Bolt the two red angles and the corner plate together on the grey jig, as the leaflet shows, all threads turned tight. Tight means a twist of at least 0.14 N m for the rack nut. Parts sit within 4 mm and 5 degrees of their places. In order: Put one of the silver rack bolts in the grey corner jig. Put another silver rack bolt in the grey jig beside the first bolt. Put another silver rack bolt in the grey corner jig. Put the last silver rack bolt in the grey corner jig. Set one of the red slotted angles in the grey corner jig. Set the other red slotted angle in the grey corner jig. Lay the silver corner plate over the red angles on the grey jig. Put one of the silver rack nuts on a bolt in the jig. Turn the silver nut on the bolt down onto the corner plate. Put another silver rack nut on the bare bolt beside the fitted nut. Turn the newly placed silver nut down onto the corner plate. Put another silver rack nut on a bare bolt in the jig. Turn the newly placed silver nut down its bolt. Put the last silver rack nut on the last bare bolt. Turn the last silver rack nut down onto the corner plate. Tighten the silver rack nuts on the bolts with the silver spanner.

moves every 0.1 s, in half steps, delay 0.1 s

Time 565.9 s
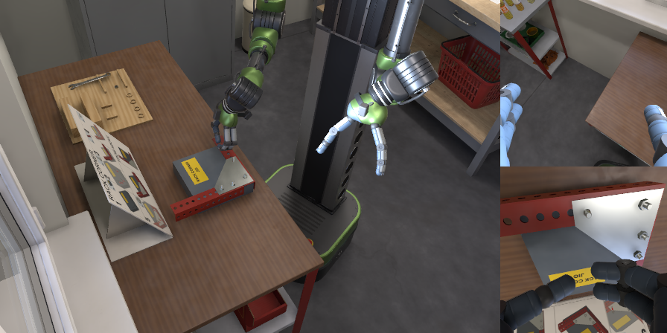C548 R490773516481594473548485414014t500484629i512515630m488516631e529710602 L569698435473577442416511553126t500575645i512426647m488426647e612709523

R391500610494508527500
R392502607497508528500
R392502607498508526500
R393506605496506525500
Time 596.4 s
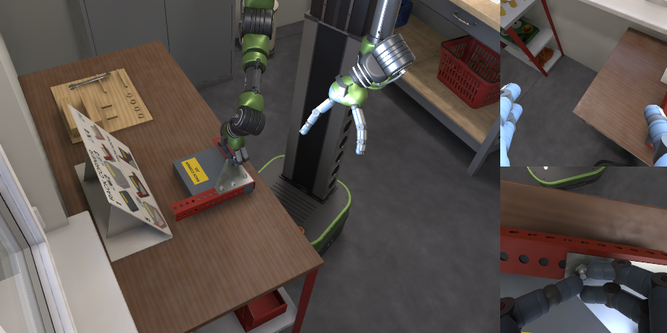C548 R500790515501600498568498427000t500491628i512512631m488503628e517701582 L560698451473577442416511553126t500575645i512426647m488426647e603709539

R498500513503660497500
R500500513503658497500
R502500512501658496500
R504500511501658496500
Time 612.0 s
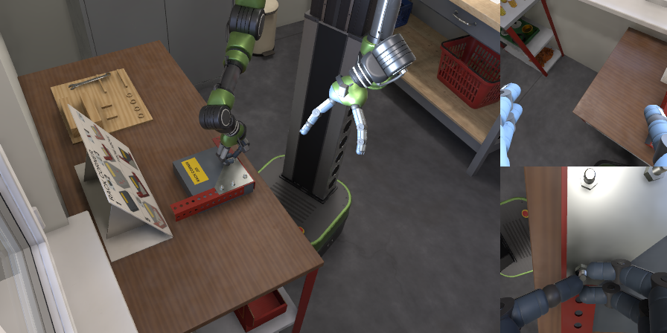C548 R500790518499600500421499439000t500491628i512511631m488502627e509701585 L561698451473577442416511553126t500575645i512426647m488426647e603709539

R509500503499660496500
R509500501497660497500
R508500499497660497500
R506500498497660497500
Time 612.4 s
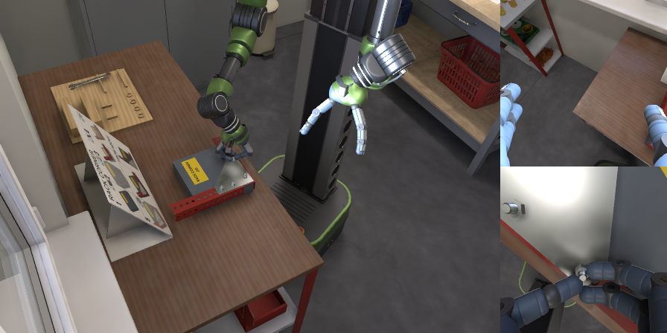C548 R501790518499600501401499516000t500491628i512511631m488502627e513707599 L561698451473577442416511553126t500575645i512426647m488426647e603709539

R505500496497660499500
R503500497496648499500
R503500495496636499500
R501500496494616500500t500504498i500495497
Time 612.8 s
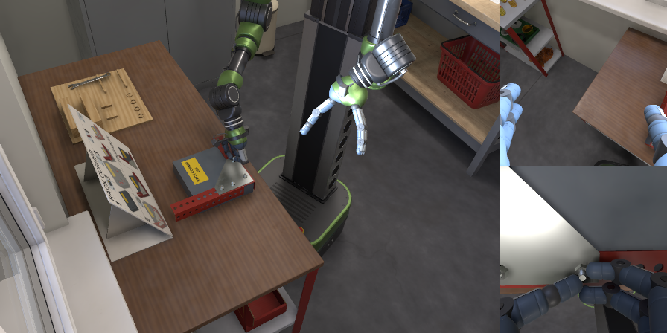C548 R503790517500600502445498584000t500490628i512511631m488502627e518709611 L561698451473577442416511553126t500575645i512426647m488426647e603709538

R501500496494582500500t500501499i500498499
R499500498494548500500t500499500i500501500m500501500
R500500500496522501500t500498500i500503500m500503500
Rt500496500i500504500m500504500
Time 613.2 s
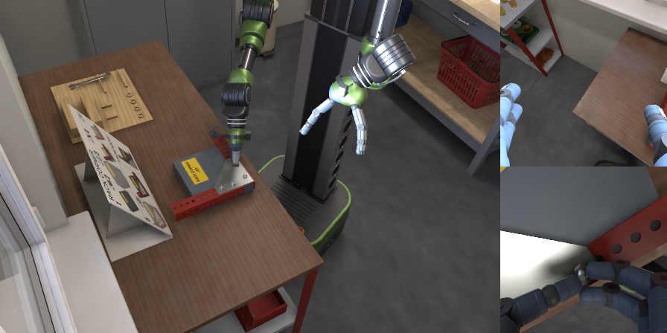C548 R503790517501600501502499600000t500490628i512511631m488502627e519710615 L560698451473577442416511553126t500575645i512426647m488426647e603709538

Rt500495500i500505500m500506500
Rt500494501i500503500m500509502
Rt500497501m500509502
Rt500499501m500507502
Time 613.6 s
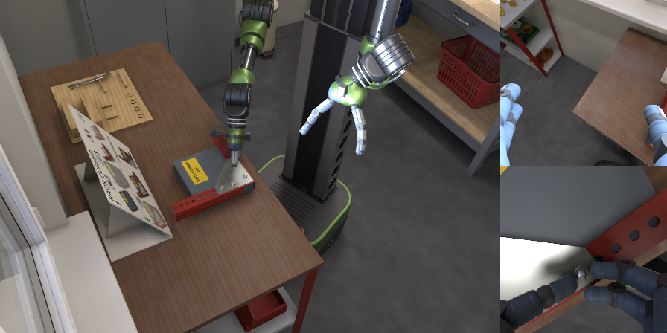C548 R503791516500600500506500600010t500485628i512516631m488509628e519710616 L560698451473577442416511553126t500575645i512426647m488426647e603709538

R499498503500492500500t500500501m500504502
R499498504500464500500
R498498507500432500500
R498498507500402500500
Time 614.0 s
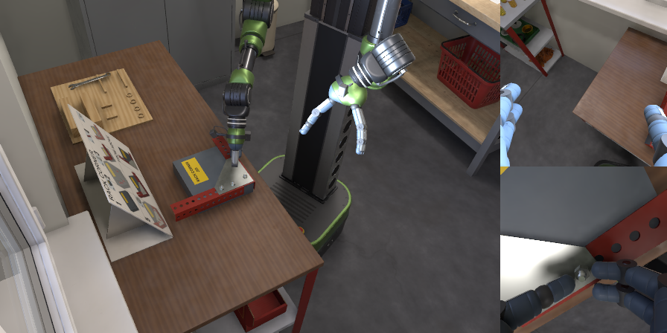C548 R503790517500600500502500600015t500483629i512516631m488515630e519710615 L560698451473577442416511553126t500575645i512426647m488426647e603709539

R497498505497380499500
R497498505497362499500
R495498504496350499500
R494496502496344499500
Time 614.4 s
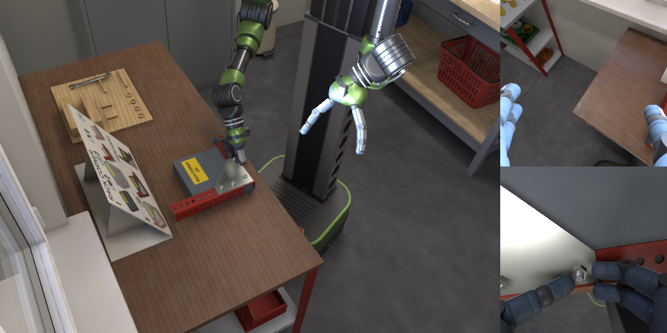C548 R502791518500600501449499586015t500483629i512516631m488515630e518709612 L560698451473577442416511553126t500575645i512426647m488426647e603709539

R494496502497342499500
R494496500499342498500
R494496500499340498500
R494496500501340497500
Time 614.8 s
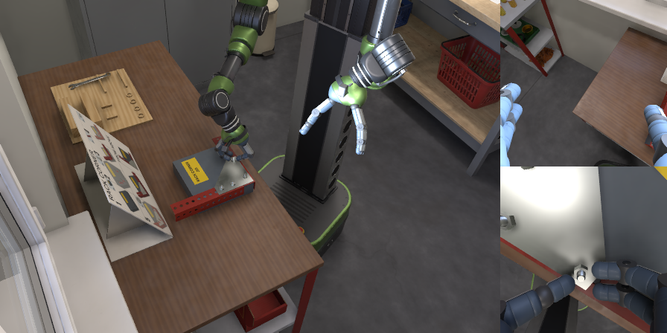C548 R502791518499600499405499532015t500483629i512516631m488515630e512707599 L560698451473577442416511553126t500575645i512426647m488426647e603709539

R494496500502340499500
R494496500502340499500
R496496499502340499500
R497496497502342499500
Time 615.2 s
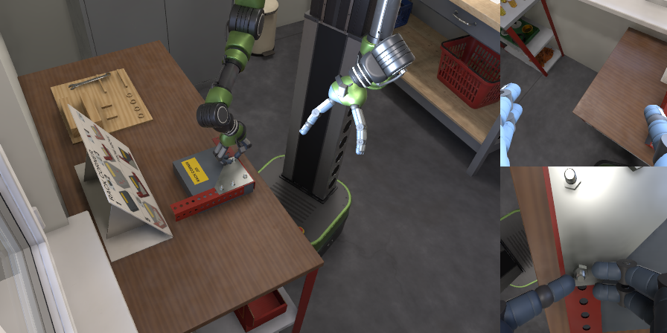C548 R500791517500600498418499443015t500483629i512516631m488515630e509701585 L560698451473577442416511553126t500575645i512426647m488426647e603709539

R501498496503342501500
R501498496501342502500
R503498495501340502500
R503496495501340502500
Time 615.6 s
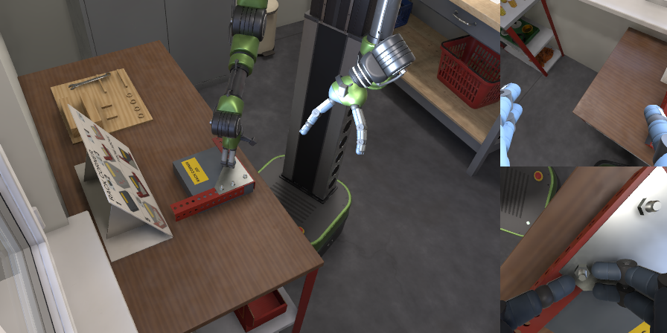C548 R500791516501600499487499401015t500483629i512516631m488515630e512697577 L560698451473577442416511553126t500575645i512426647m488426647e603709539

R505496496501340502500
R506498498501340504500
R506498500501340504500
R507498502501340504500
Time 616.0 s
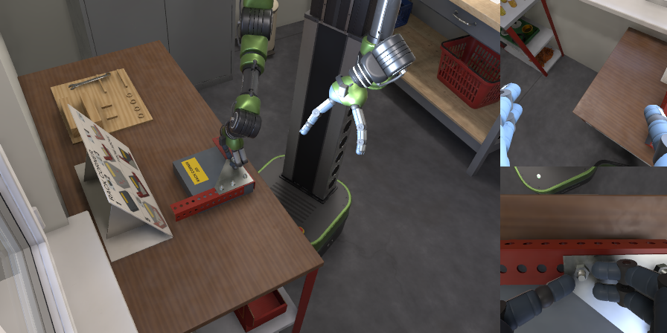C548 R500790515501600499564498423015t500483629i512516631m488515630e518700582 L561698451473577442416511553126t500575645i512426647m488426647e603709539

R508498504499340503500
R506498504499342503500
R506498506499342503500
R506498506497344503500
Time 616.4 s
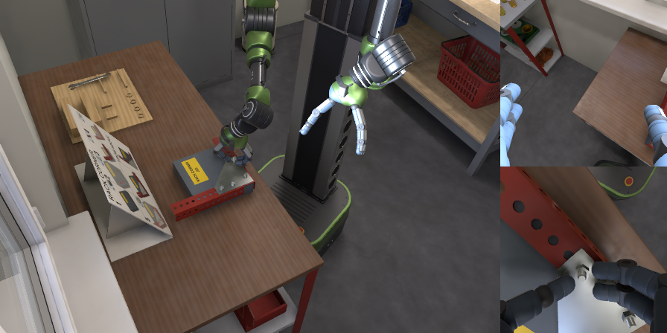C548 R502791515502600500600498496015t500483629i512516631m488515630e520706596 L561698451473577442416511553126t500575645i512426647m488426647e603709539

R504498507496348501500
R504498507496358501500t500503500i500497500m500497500
R502496506496396501500t500505500i500495500m500495500
Ri500495500
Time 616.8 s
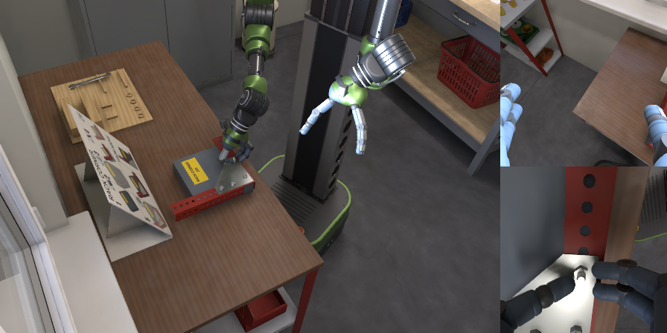C548 R503791515501600501578498562015t500483629i512516631m488515630e520709610 L560698451473577442416511553126t500575645i512426647m488426647e603709539

Rt500505500i500495500m500495500
R500498500498494501500t500505500i500495500m500495500
Rt500499500i500500499m500495500
R499500503500508500500m500495500
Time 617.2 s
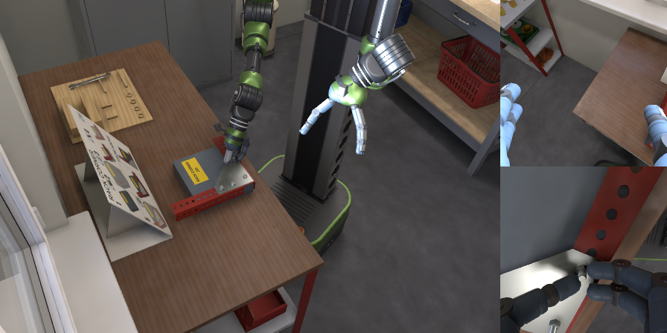C548 R503790516500600500552500585004t500489630i512512632m488509631e520709613 L560698451473577442416511553126t500575645i512426647m488426647e603709539

R498500501500540500500t500503498i500496497m500499499
R497500499500580500500t500507497i500494498m500498498
R495500497500618500500t500510495i500492497m500497497
R493500498500640500500i500492496
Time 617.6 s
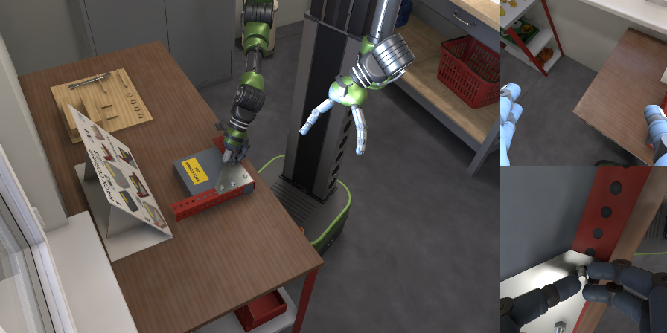C548 R503790516501600500564499577001t500490629i512512631m488505630e520709612 L560698451473577442416511553126t500575645i512426647m488426647e603709539

R491500499500652500500t500507496i500491496
R492500501501658502500
R491500503501660502500
R491500505503660501500
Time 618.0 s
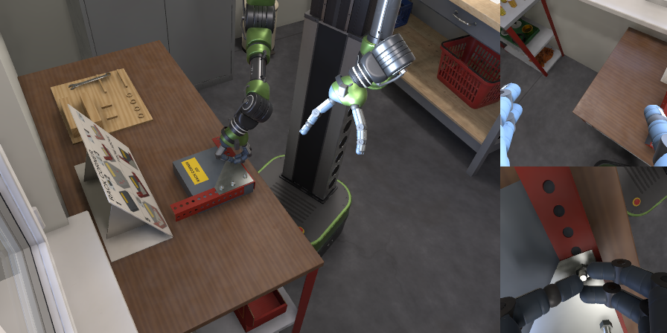C548 R502790515502600499599498513000t500491628i512512631m488503628e520707600 L560698451473577442416511553126t500575645i512426647m488426647e603709539

R492500507503658501500
R492500509504658499500
R494500508504658499500
R495500510504658499500
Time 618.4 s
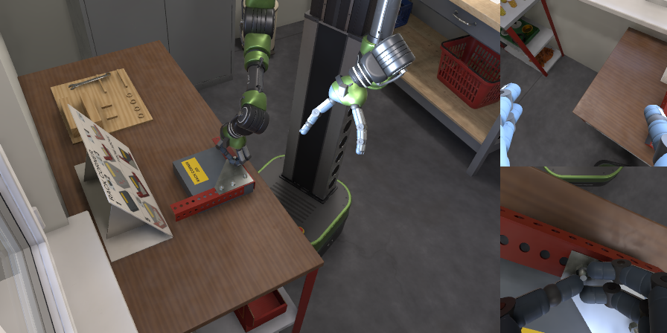C548 R500790515501600498577498436000t500491628i512512631m488503628e519702585 L560698451473577442416511553126t500575645i512426647m488426647e603709539

R497500511504658499500
R497500511503660497500
R500500513503660497500
R502500512501660497500
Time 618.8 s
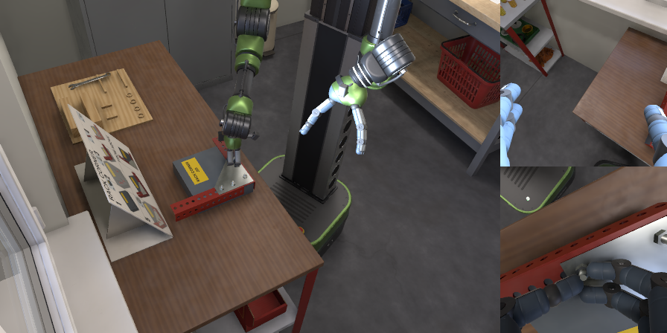C548 R500790516500600499506499400000t500491628i512512631m488503628e514698577 L560698451473577442416511553126t500575645i512426647m488426647e603709539

R503500509501660497500
R505500509501660496500
R507500508499660496500
R508500506499660496500t500506497i500491495
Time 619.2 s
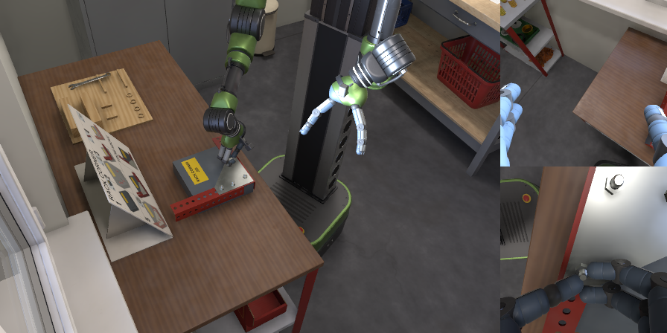C548 R500790517499600499438499421000t500491628i512512631m488503628e510700582 L561698451473577442416511553126t500575645i512426647m488426647e603709539

R508500504499660496500
R509500501499660496500
R508500499499660496500
R508500497497660497500
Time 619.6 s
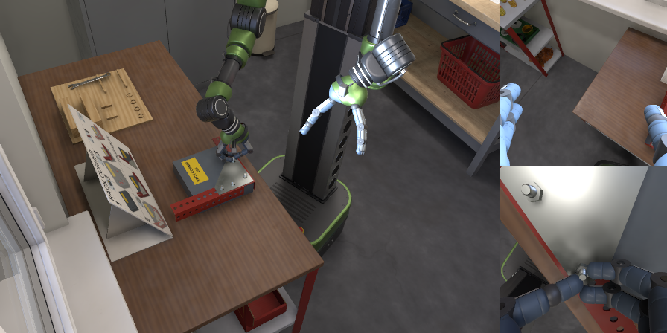C548 R501790518499600501400499502000t500491629i512511631m488503628e511705595 L561698451473577442416511553126t500575645i512426647m488426647e603709539

R506500498497660497500
R505500496497660499500
R503500495496652499500
R500500494496638499500
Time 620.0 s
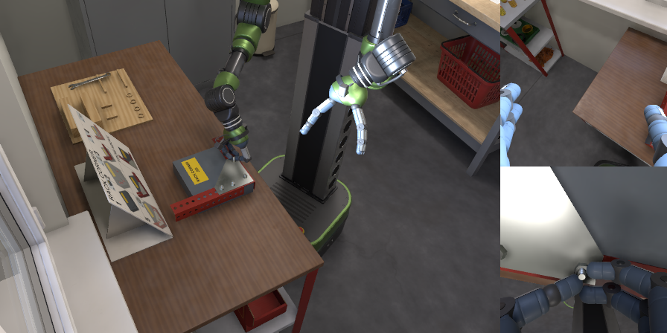C548 R503790518500600502426499567000t500491629i512511631m488503628e516709609 L561698451473577442416511553126t500575645i512426647m488426647e603709538

R497500492494622500500t500505498i500493496
R495498491494590500500t500502499i500498499
R493498492494556502500t500499500i500502501m500501500
Rt500497500i500504501m500502500
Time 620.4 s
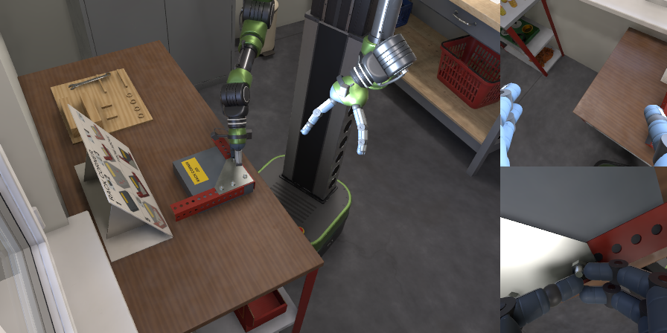C548 R504790517501600502494498600000t500491628i512509630m488503628e519710615 L561698451473577442416511553126t500575645i512426647m488426647e603709538

Rt500495500i500505501m500504500
Rt500495500i500506500m500505500
Rt500494501i500504500m500509502
Rt500497501i500502500m500509502
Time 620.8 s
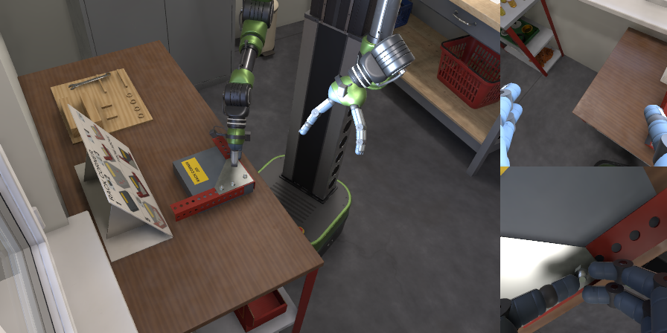C548 R503790516500600500506500600006t500487629i512514631m488506628e519710615 L560698451473577442416511553126t500575645i512426647m488426647e603709538

Rm500507502
hold
Rm500502501
R499500503500486500500
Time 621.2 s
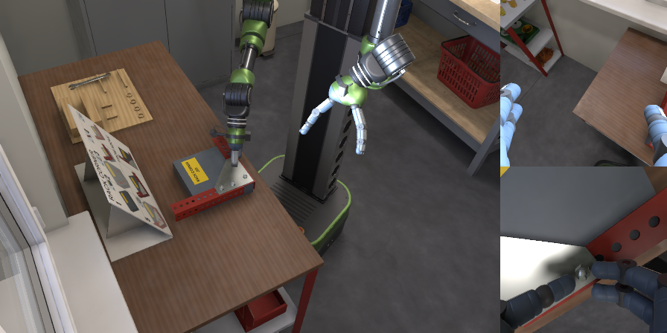C548 R503790516500600500506500600014t500484629i512516631m488515630e519710616 L560697451473577442416511553126t500575645i512426647m488426647e603709539

R497500505500454500500
R498498507500424500500
R499498509500396500500
R498498507500372500500
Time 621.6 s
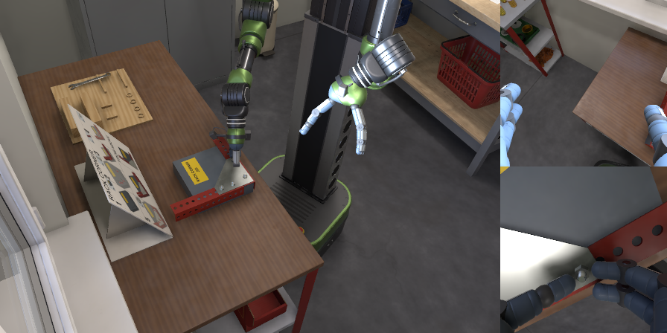C548 R503791517500600501489499599014t500484629i512516631m488515630e519710615 L560698451473577442416511553126t500575645i512426647m488426647e603709539

R497498505497354499500
R495496504497344499500
R494496502497340497500
R494496502497338497500
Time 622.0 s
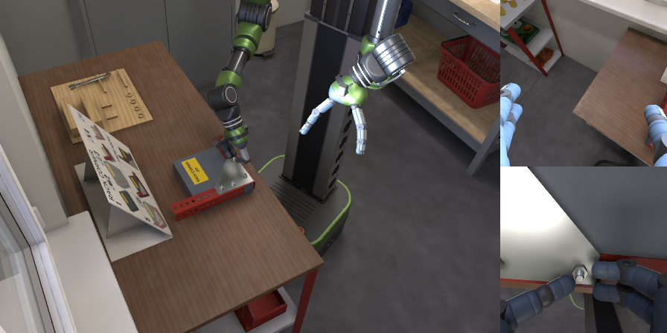C548 R502791518499600501428498570014t500484629i512516631m488515630e516709608 L560697451473577442416511553126t500575645i512426647m488426647e603709539

R492498503499338496500
R492496501499338498500
R494496500502340499500
R494496500502340499500
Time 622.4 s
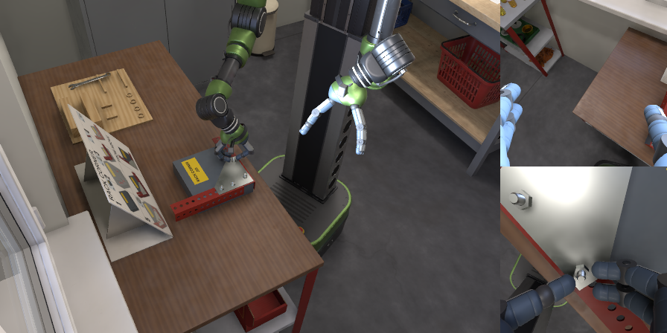C548 R501791518499600499400499504014t500484629i512516631m488515630e511705594 L560698451473577442416511553126t500575645i512426647m488426647e603709539

R495496497502340499500
R497496497502338499500
R499496496502338499500
R501498496503340501500
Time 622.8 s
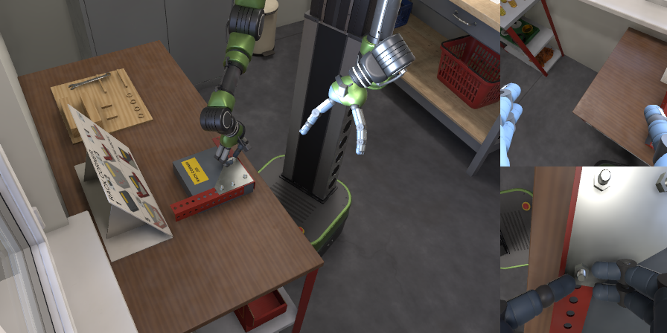C548 R500791517500600499438499421014t500484629i512516631m488515630e510699581 L560698451473577442416511553126t500575645i512426647m488426647e603709539

R503498495503340501500
R503498495501340502500
R503492497503364501500t500496500i500503500m500504501
R503482501503408501500
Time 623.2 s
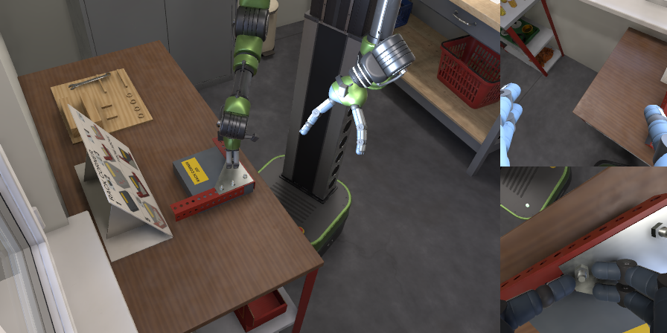C548 R500791516501600499517499401014t500484629i512516631m488515630e514698577 L560698451473577442416511553126t500575645i512426647m488426647e603709539

R501470504m500503500
R499458503
R499456503
R499458503
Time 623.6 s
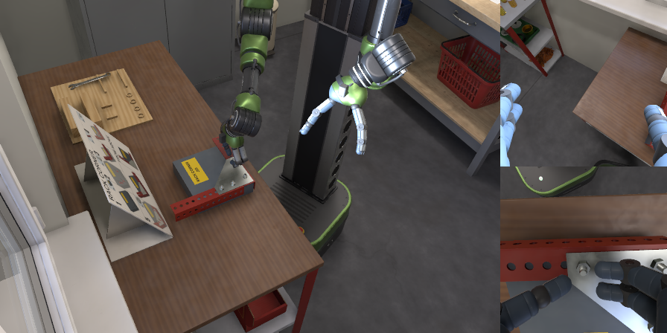C548 R500787516501600500554500416021t500480630i512519631m488519631e517700581 L561698451473577442416511553126t500575645i512426647m488426647e603709539

R499468503
hold
hold
R501496504
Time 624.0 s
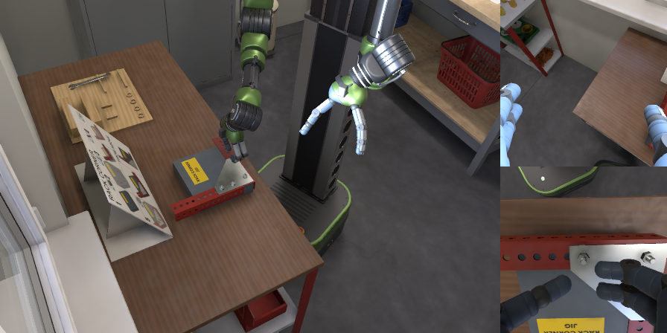C548 R500782515500600500554500416022t500480630i512519631m488519630e517701583 L560698451473577442416511553126t500575645i512426647m488426647e603709539

hold
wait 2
R501494502494500502500
R499486503486500502500
R499472504473500507500
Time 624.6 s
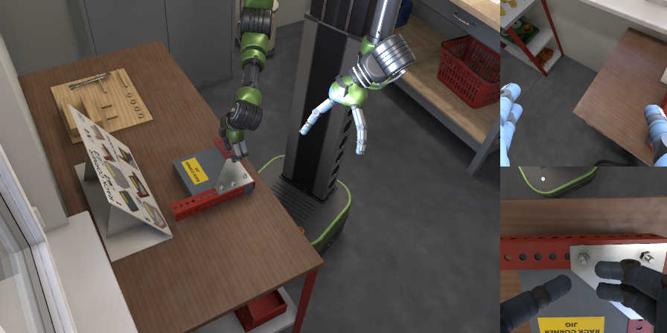C548 R500782516500600500554500416022t500480630i512519631m488519630e517701584 L560698451473577442416511553126t500575645i512426647m488426647e603709539

R501456508463500510500
R501436510456500513500
R500414513451500516500
R496390514449500517500
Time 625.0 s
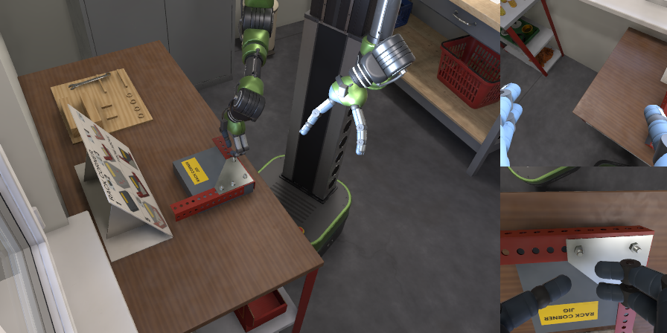C548 R500776516496599484554489417022t500480630i512519631m488519630e519706595 L560698451473577442416511553126t500575645i512426647m488426647e603709539

R493370517449502519500
R488356521453502518500
R481350525457502516500
R470350531457502516500
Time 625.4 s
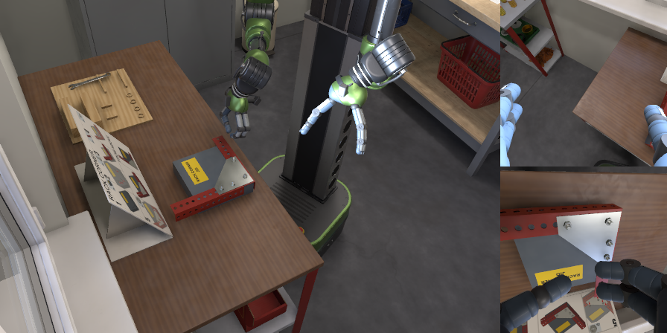C548 R499761517489592462556474421022t500480630i512519631m488519630e520709612 L560698451473577442416511553126t500575645i512426647m488426647e603709539

R459356541459502516500
R440372556468504517500
R423392567480506515500
R404424580495508516500
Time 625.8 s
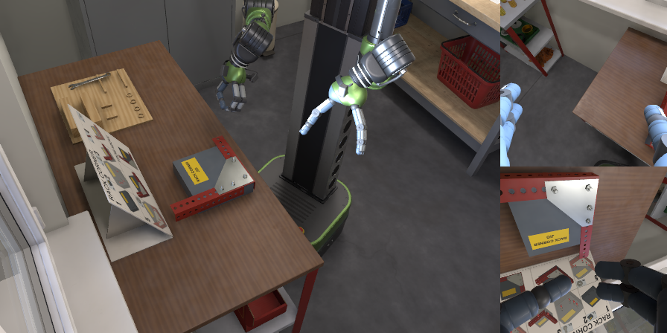C548 R494737521481579441558461428022t500480630i512519631m488519630e521710624 L560698451473577442416511553126t500575645i512426647m488426647e603709539

R393454590510510518500
R386478595521512520500
R383490598530514522500
R381496598536514520500
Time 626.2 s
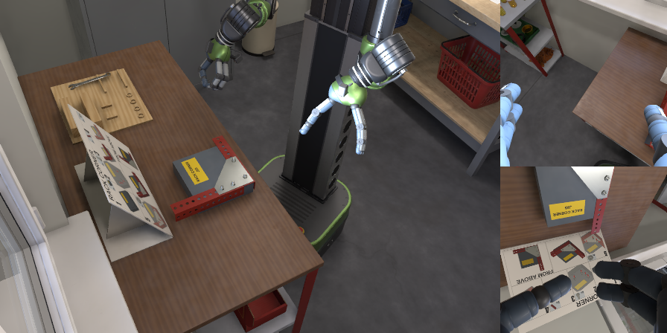C548 R478727534471577443558466426022t500480630i512519631m488519630e523710631 L560698451473577442416511553126t500575645i512426647m488426647e603709538

R381500598540514518500
R381500598539514515500
R381500598537512511500
R379500599529512511500
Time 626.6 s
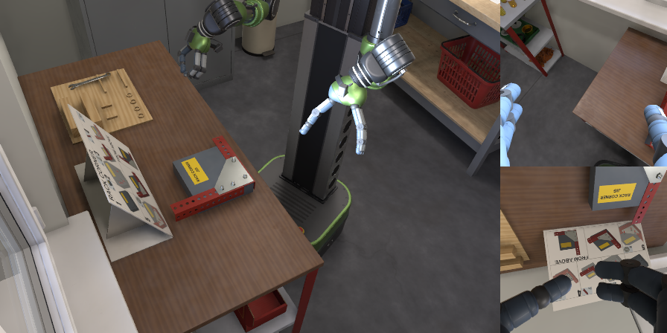C548 R462726546462582457556484419022t500480630i512519631m488519630e524710630 L560698451473577442416511553126t500575645i512426647m488426647e603709538

R379502599521510512500
R381508600511506513500
R387512596504504513500
R409520581499502511500
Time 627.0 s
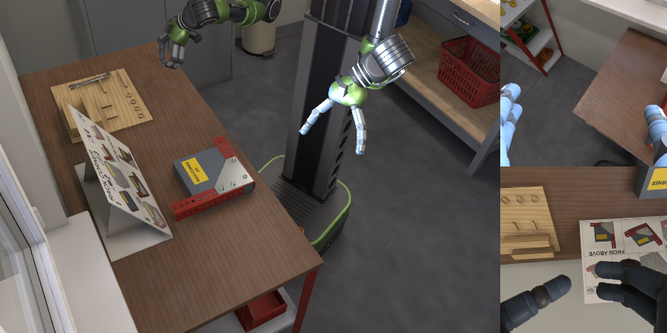C548 R444727561455585472552499414022t500480630i512519631m488519630e525710628 L560698451473577442416511553126t500575645i512426647m488426647e603709539

R433524558499502509500
R461520534
hold
hold
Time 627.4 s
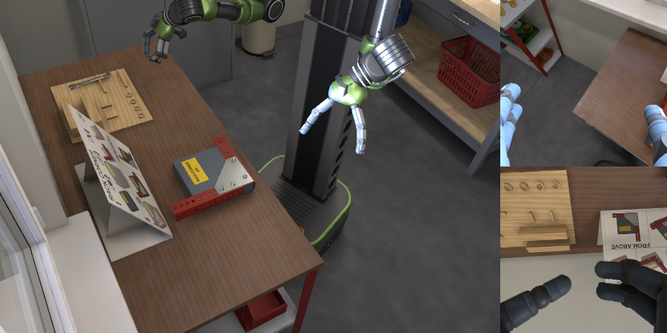C548 R430729573451582472551501414022t500480630i512519631m488519630e527710628 L560697451473577442416511553126t500575645i512426647m488426647e603709539

hold
hold
hold
R501504502 L501504504
R501514502e500514500 L501512502e500514500
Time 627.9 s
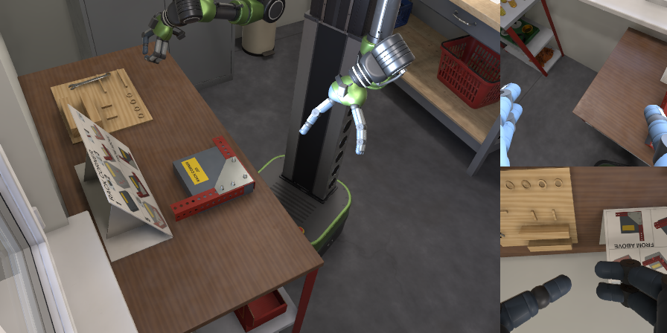C548 R428730574450582473550502414022t500480630i512519631m488519630e527710628 L560698451473577442416511553126t500575645i512426647m488426647e603709538

R501526502e500526500 L501524502e500526500
R501540502e500542500 L501538502e499542496
R501550502e500552500 L501550502e499552498
R501562502e501558502 L501562502e501558504
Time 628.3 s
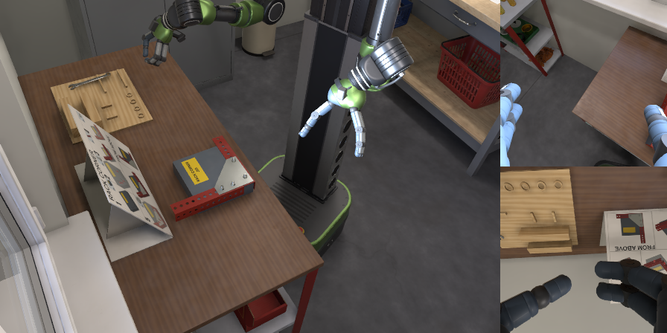C548 R428734574450582473550502414022t500480630i512519631m488519630e527712628 L560701451473577442416511553126t500575645i512426647m488426647e603712539

R501570502e503560501 L501570502e503560508
R503568501e503560501 L503566501e502560506
R503562501e501560502 L503562503e501560502
R503558501e500560500 L503558503e500560500
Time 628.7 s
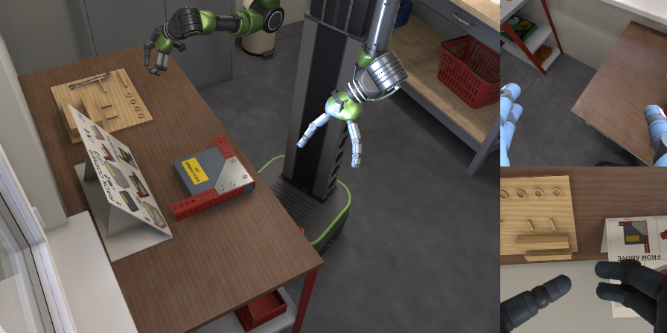C548 R428742574450582473550502414022t500480630i512519631m488519630e527721629 L560709451473577442416511553126t500575645i512426647m488426647e604721540

R501558502e500560500 L501560504e500560500
R501560502e500560500 L501560502e500560500
R501558502e500560500 L501558502e499560498
R501560502e500560500 L501560502e500560500
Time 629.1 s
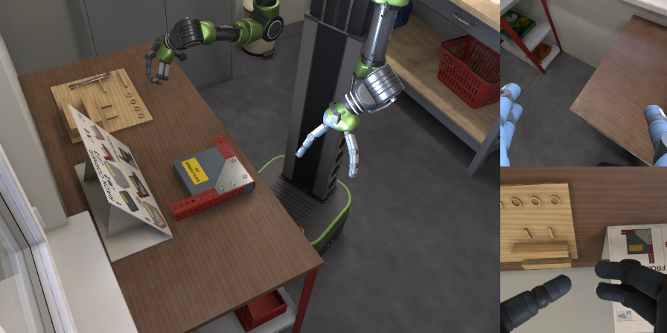C548 R428753574450582473550502414022t500480630i512519631m488519630e527730629 L560720451473577442416511553126t500575645i512426647m488426647e604730540

R501556502e500560500 L501558502e499560498
R501558502e500560500 L501558502e500560500
R501556502e500560500 L501556502e499560498
R501558502e500560500 L503558501e499560498
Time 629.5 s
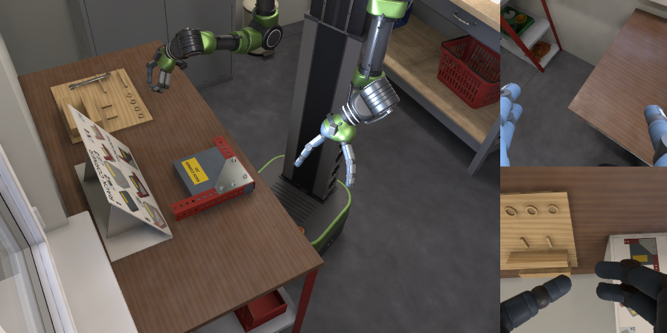C548 R428762574450582473550502414022t500480630i512519631m488519630e528739629 L560729451473577442416511553126t500575645i512426647m488426647e604739540

R501558502e500560500 L503558501e499560498
R501560502e500560500 L503558501e500560500
R501558502e500560500 L501558502e500560500
R503556501e500560500 L501556502e499560498
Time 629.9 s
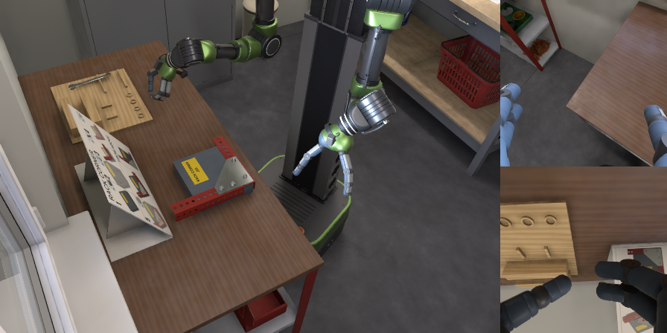C548 R428771574450582473550502414022t500480630i512519631m488519630e527748629 L560738451473577442416511553126t500575645i512426647m488426647e604748540

R503560501e500560500 L501560502e500560500
R503558501e500560500 L501558502e499560498
R501560502e500560500 L501560502e500560500
R501558502e500560500 L501558502e500560500
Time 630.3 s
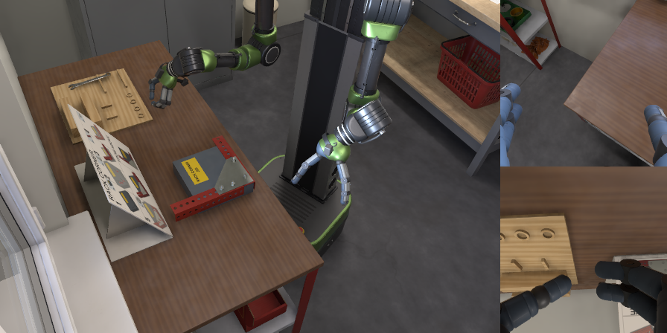C548 R428779574450582473550502414022t500480630i512519631m488519630e528757629 L560746451473577442416511553126t500575645i512426647m488426647e604757540

R501554502e497560499 L501554502e499558496
R501546502e497560497 L501544502e499558490
R501534502e497548497 L501532502e499546490
Re497532497 L501520502e497530492
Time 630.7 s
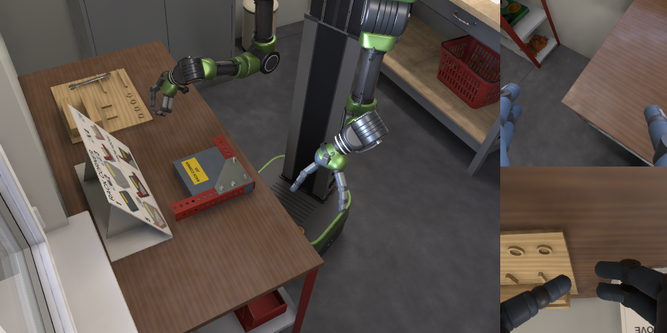C548 R428788574450582473550502414022t500480630i512519631m488519630e527766629 L560755451473577442416511553126t500575645i512426647m488426647e604766539

hold
hold
hold
hold
